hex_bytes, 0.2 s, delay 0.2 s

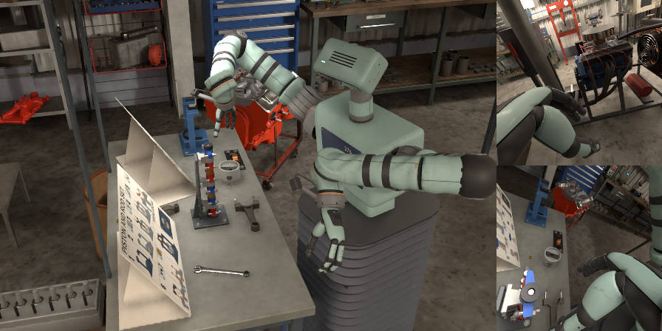R -91 732 1383, -19 98 -8, 41 15 90, 81, tips 13 -10 103, 20 85 106, 5 89 106. L 132 738 797, -42 88 -22, -48 -1 88, 38, tips 13 -14 105, 20 -65 105, 5 -64 106. Base. Camera 1074, -1 53 85, 100 2 0

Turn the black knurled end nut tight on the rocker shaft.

6748AE75B7757C3960000800800800800800800800800800800800800800800800871800800800800800800800800800800800800
